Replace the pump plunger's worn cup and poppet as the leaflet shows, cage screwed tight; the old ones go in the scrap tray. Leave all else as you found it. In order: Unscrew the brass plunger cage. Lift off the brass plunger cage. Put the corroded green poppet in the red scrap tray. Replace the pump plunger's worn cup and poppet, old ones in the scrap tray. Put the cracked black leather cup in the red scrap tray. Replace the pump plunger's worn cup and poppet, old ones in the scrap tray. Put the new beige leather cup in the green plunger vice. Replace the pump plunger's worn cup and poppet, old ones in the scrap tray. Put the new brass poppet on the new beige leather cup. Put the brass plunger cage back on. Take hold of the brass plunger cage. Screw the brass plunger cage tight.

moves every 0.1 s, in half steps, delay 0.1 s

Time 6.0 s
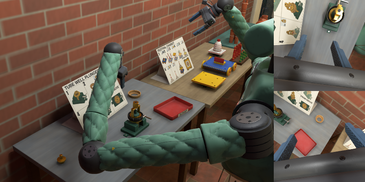C528 R577621658428567519488461591110e697677673 L478676579505595532580515442055e467682448

L542540528488572524500
L543540530488574522500
L545540531488576520500e503480553
L546540529487576516500e496452544
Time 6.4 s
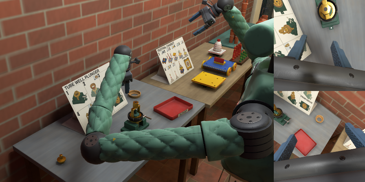C528 R577621658428567519488461591110e697677673 L487686586503598521535518408055e467679458

L542540526487576514500e498450546
L540540526488576512500e506474556
L542546528486576510500
L537544523486572508500
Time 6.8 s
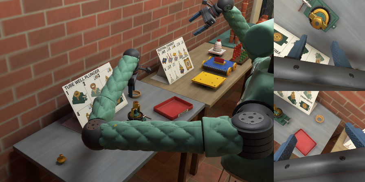C528 R577621658428567519488461591110e697677673 L496696593501600509477509403055e467671467

L529544517487568506500
L519528509491544503500
L508510501498518502500
L503498496500504500500
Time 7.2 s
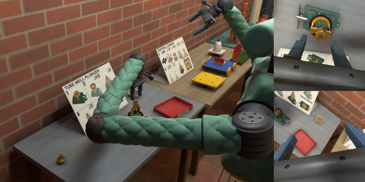C528 R577622658428567519488461591110e697676673 L501704597500600500440500420055e469670476

L501496496
hold
L499518496
L497546491
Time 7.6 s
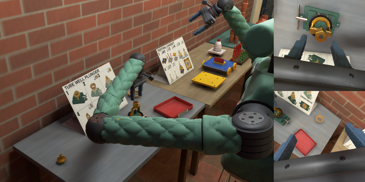C528 R577621658428567519488461591110e697676673 L501704597500600500440500420055e469670476

L497558491
L499548494
L501530496
L500508498
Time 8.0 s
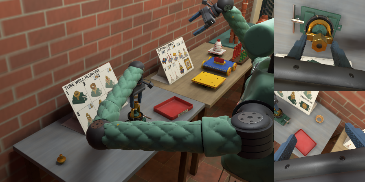C528 R577621658428567519488461591110e697676673 L500716596500600500440500420055e470676474

hold
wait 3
L501496496
L503494494
L503494494
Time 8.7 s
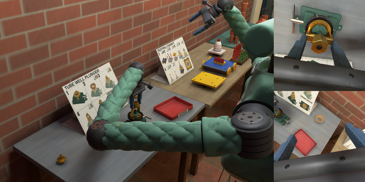C528 R577621658428567519488461591110e697676673 L500717596500600500440500420055e470677474

hold
hold
L500498498500500500460
L501498496500500500460
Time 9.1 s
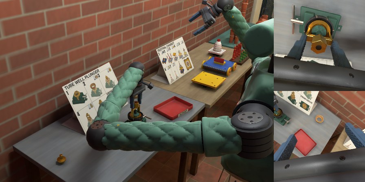C528 R577621658428567519488461591110e697676673 L501716595500600500440500420055e470677474

L501496496500500500460
L500496498502500500468
hold
hold
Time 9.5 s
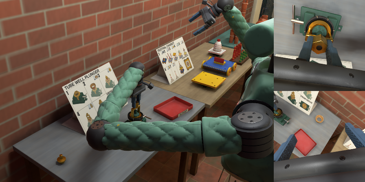C528 R577622658428567519488461591110e697676673 L501716596500600500440500420029e470677474

L499496496500474500500
L499496496500432500500
L499496496500400500500e508522510
L499496496500392500500
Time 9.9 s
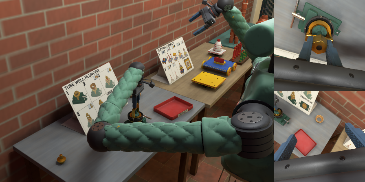C528 R577622658428567519488461591110e697676673 L501716596500600500469500405029e470679474

L499496494500388500500
L499496494500388500500
L499496494500388500500
L499496494500388500500
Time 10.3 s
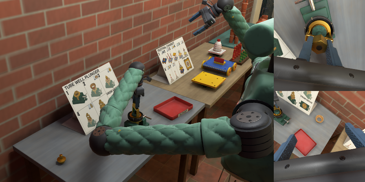C528 R577622658428567519488461591110e697676673 L501716596500600500548500412029e472684474

L499496492500386500500e512530510
L499498492500390500500
L499498492500390500500
L499498492500388500500
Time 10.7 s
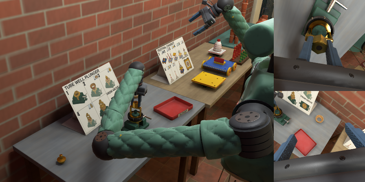C528 R577622658428567519488461591110e697676673 L501716596500600500597500477029e474691476

L501498492500388500500
L501498492500388500500
L502498490500388500500
L502498490500390500500
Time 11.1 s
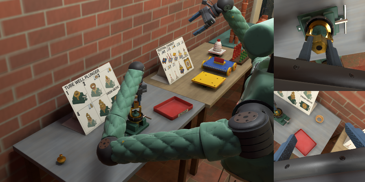C528 R577622658428567519488461591110e697676673 L500716596500600500582500557029e478699477

L503498492500392500500e526542515
L503498492500390500500e527540517
L503498492500388500500e522532514
L503498492502388500500e513516508
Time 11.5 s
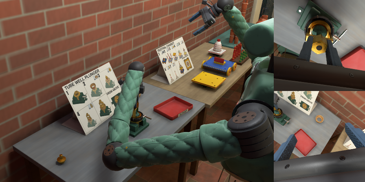C528 R577621658428567519488461591110e697676673 L500716596500600500515500599029e483708480

L503498492502390500500e505504505
L503498494502390500500e503502505
L503498494502416500500e501502504
L503498494502456500500
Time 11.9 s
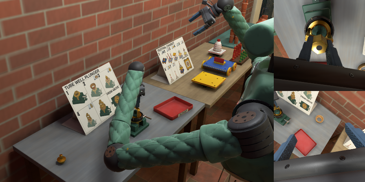C528 R577621658428567519488461591110e697676673 L500716596500600500440500580029e485710480

hold
hold
L503500494500500500516
hold
hold
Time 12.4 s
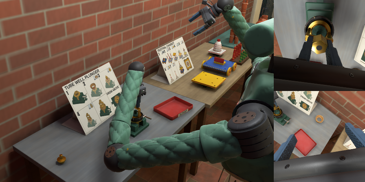C528 R577621658428567519488461591110e697676673 L500716596500600500431500573029e485710480

hold
L500496498502506500500
L500496500500544500500
L500496498500584500500e476458496
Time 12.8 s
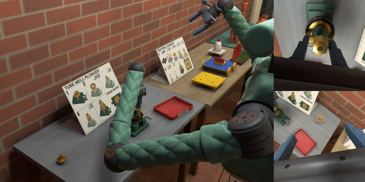C528 R577621658428567519488461591110e697676673 L500716595500600500433500574045e485711480

L500496498500602500500
L501496496500606500500
L503496496500608498500
L500496498500608498500
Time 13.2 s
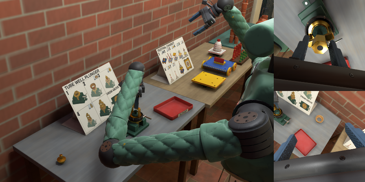C528 R577621658428567519488461591110e697676673 L500716595499600500496500600045e479702478

L500498498500608500500e482458499
L501496496502608500500
L501496496500606500500
L502496498500606500500
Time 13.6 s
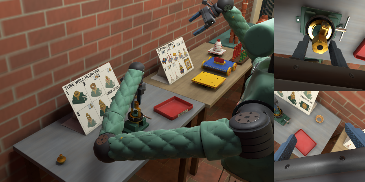C528 R577622658428567519488461591110e697676673 L500716595500600500570500571045e475693475

L502496498500606500500
L501496496500608500500
L501496496500608500500e491466504
L500496498500606500500
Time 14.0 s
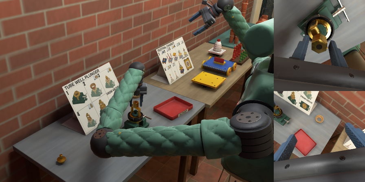C528 R577621658428567519488461591110e697676673 L501716595500600500600500498045e472686475

L500496498500608500500
L500498498500604500500
L502498498500606500500
L503496496500608500500
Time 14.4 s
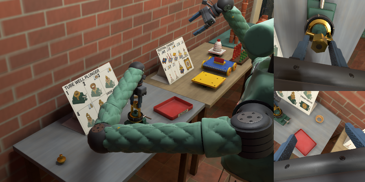C528 R577621658428567519488461591110e697676673 L500716595500600500569500427045e470680474

L501494496500608500500e495474505
L501498496500606500500
L500496498500606500500
L500498498500606500500
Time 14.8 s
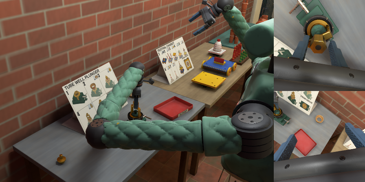C528 R577621658428567519488461591110e697676673 L500716595499600500495500400045e469674474

L500496498500608498500
L501496496500608498500e499480508
L501496496502608500500
L501496496502602500500
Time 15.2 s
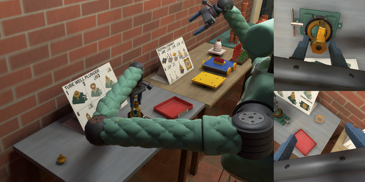C528 R577621658428567519488461591110e697676673 L500716595500600500425500434045e468670473

L503496496500562500500
L502498498500520500500
L500498498
hold
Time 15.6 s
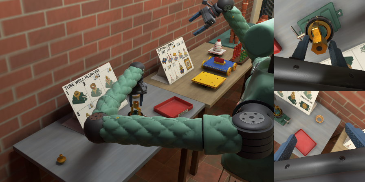C528 R577621658428567519488461591110e697676673 L501716595500600500403500477045e468668473

L500496498500500500460
L502496498500500500460
L503496496500500500460
L501498496500500500471
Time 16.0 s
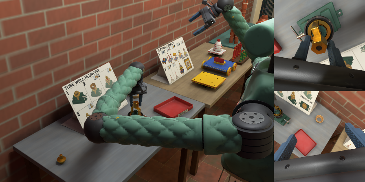C528 R577621658428567519488461591110e697676673 L501716595500600500403500477029e468668473

L501498496500492500500
L501498496500456500500
L501498496500416500500e504514509
L501498496500394500500
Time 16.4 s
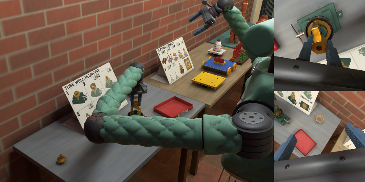C528 R577621658428567519488461591110e697676673 L501716595500600500407500464029e468669473

L501498496500392500500
L499498496500392500500
L499498496500392500500
L499498496500392500500e506518509
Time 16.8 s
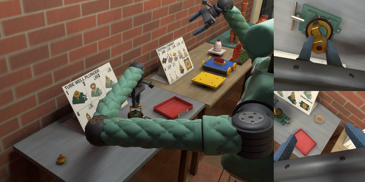C528 R577621658428567519488461591110e697676673 L501716596500600500460500409029e469672473

L499498496500392500500
L499498496500392500500
L499498494500392500500
L499498494500390500500
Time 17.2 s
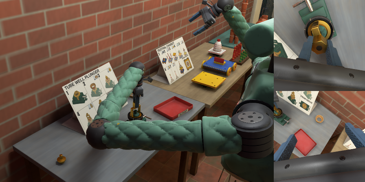C528 R577622658428567519488461591110e697676673 L501716596500600500537500407029e470676474

L499498494500392500500
L499498494500392500500
L499498494500390500500
L499498494500394500500e512528512
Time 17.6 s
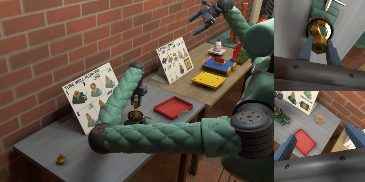C528 R577622658428567519488461591110e697676673 L501716596500600500593500464029e471683474

L501498492500394500500
L501498492500392500500
L501498492500392500500
L501498492500392500500e516534513
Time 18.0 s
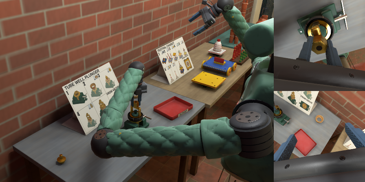C528 R577622658428567519488461591110e697676673 L500716596500600500591500542029e474689475

L501498494500390500500e518534515
L503498494500392500500
L503498494500392500500
L503498494500392500500
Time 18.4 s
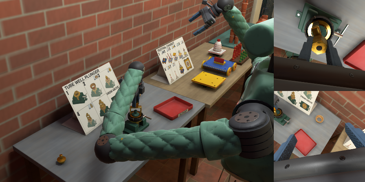C528 R577621658428567519488461591110e697676673 L500716596500600500533500594029e477697477

L503498494500392500500e523540516
L503498496500390500500
L503498496500400500500
L503498496502436500500
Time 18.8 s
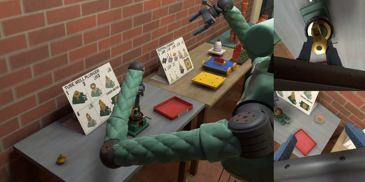C528 R577621658428567519488461591110e697676673 L500716596500600500454500589029e482705479

hold
hold
hold
L502498498502500500516
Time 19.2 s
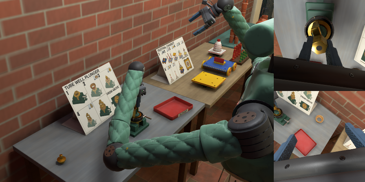C528 R577621658428567519488461591110e697676673 L500716596500600500432500573029e484709480

hold
hold
hold
L500496498500524500500
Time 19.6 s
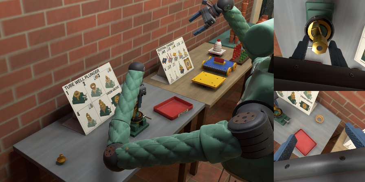C528 R577621658428567519488461591110e697676673 L500716596500600500431500573045e484710480

L500496498500566500500
L501496496500596500500e474454495
L501496496500606500500
L501496496500606500500
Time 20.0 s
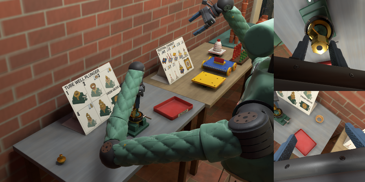C528 R577622658428567519488461591110e697676673 L500716596499600500477500597045e481704479

L502496498500608500500
L500498498500606500500
L500496498500606498500e484458499
L501496496500608498500
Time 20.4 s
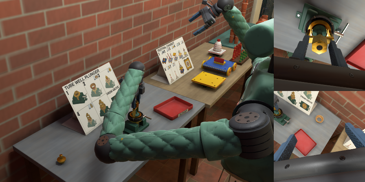C528 R577621658428567519488461591110e697676673 L500716596499600500554500584045e476696477

L501496496500608500500
L503498496500608500500
L502496498500606500500
L500496498500606500500
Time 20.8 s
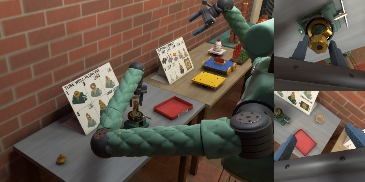C528 R577621658428567519488461591110e697676673 L501716596500600500598500518045e473688475

L500496498500606500500
L501496496500606500500e493470505
L501496496500606500500
L500496498502606500500
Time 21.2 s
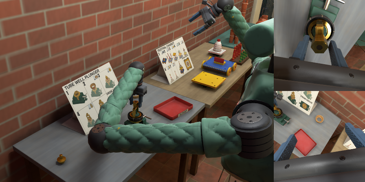C528 R577621658428567519488461591110e697676673 L500716596500600500581500442045e471681474

L502498498502604500500
L502496498500608500500
L503498496500608500500e497474508
L501496496500610500500
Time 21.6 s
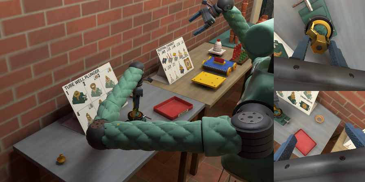C528 R577621658428567519488461591110e697676673 L501716596500600500515500401045e470676474

L500496498500606500500
L500496498500606500500
L500496498500608500500
L501498496500606500500
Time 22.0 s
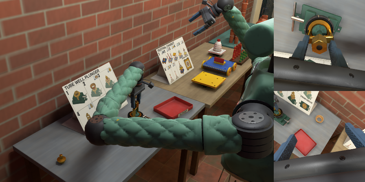C528 R577621658428567519488461591110e697676673 L500716596500600500439500420045e468671474

L501498496502608500500
L501496496502584500500e499486506
L501496496500542500500
hold
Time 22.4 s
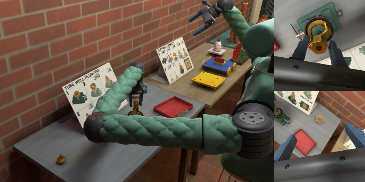C528 R577621658428567519488461591110e697676673 L500716596500600500403500476045e468667473

hold
L500496498500498500460
L500496498500498500460
L502496498500500500460
L503498496500500500463
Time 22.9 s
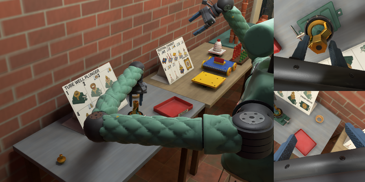C528 R577621658428567519488461591110e697676673 L500716596500600500403500477037e468667473

hold
hold
L501498496500492500500
L501498496500456500500
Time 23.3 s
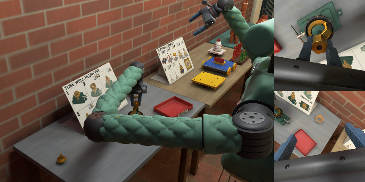C528 R577621658428567519488461591110e697676673 L500716596500600500403500476029e468667474

L501498496500418500500
L501498496500400500500
L501498496500396500500
L501498496500396500500e506516511
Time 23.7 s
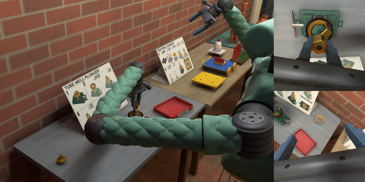C528 R577621658428567519488461591110e697676673 L501716596500600500433500425029e468670474

L501498496500394500500
L501498496500396500500
L501498496500396500500
L501498496500396500500
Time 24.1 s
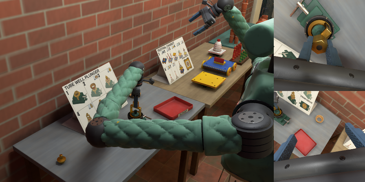C528 R577622658428567519488461591110e697676673 L501716596500600500506500400029e469673474

L501498496500394500500
L501498496500394500500
L501498496500394500500e508520512
L501498496500396500500
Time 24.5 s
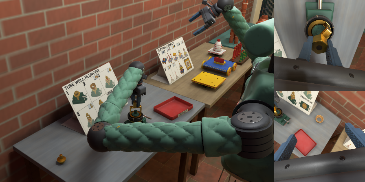C528 R577621658428567519488461591110e697676673 L501716596500600500575500434029e470679474

L501498496500396500500
L501498496500396500500
L501498496500394500500
L501498496500396500500
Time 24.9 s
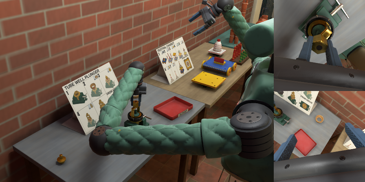C528 R577621658428567519488461591110e697676673 L500716596500600500600500505029e472684475

L501498496500394500500
L501498496500396500500
L501498496500396500500e516530515
L501498496500394500500
